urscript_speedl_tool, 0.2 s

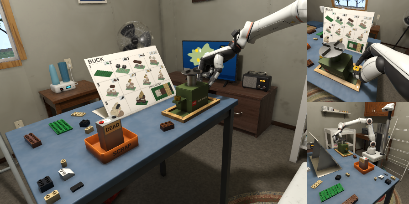R 224 299 933, -35 86 -37, -72 0 69, 7, tips 21 46 176, 22 88 178, 9 62 98, -14 57 88, -30 57 79. Base. Camera 398, -3 37 93, 100 9 0

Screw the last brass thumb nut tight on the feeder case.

speedl(in_tool([0.001, -0.008, 0.000, -0.67, -0.01, 1.12]), a=5)
rq_move(255)
set_thumb([0.000, 0.000, 0.000])
set_index([0.000, 0.000, 0.000])
set_middle([-0.002, 0.001, -0.011])
set_ring([0.000, 0.005, -0.012])
set_little([-0.004, 0.004, -0.009])
set_base([0.000, 0.000, 0.00])
